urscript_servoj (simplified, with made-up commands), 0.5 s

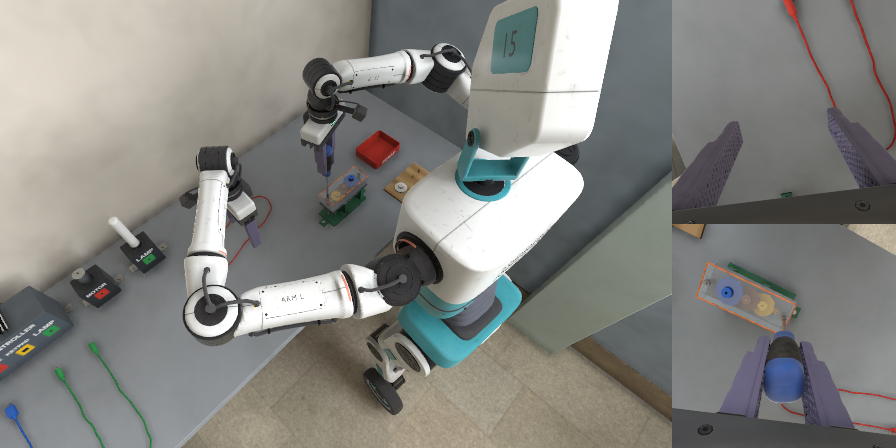R joints 108 -9 -82 67 -76 101 -125, 416 112 259, 0 0 -100, -41 91 0, 29. L joints 115 69 -104 105 -80 96 -51, 426 367 185, 0 0 -100, 100 6 0, 87. Torso joints 384. Base. Camera -112 483 1006, 42 -32 -85, -62 -78 -2
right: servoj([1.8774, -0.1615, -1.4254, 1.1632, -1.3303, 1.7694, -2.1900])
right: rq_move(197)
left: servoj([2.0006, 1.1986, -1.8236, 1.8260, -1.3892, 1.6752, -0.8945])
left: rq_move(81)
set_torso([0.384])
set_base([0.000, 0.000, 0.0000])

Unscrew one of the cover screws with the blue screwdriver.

right: servoj([1.9246, -0.1613, -1.4835, 1.1560, -1.2652, 1.7316, -1.1609])
right: rq_move(255)
left: servoj([2.0008, 1.1997, -1.8236, 1.8270, -1.3895, 1.6749, -0.8945])
set_base([0.000, 0.000, 0.0001])
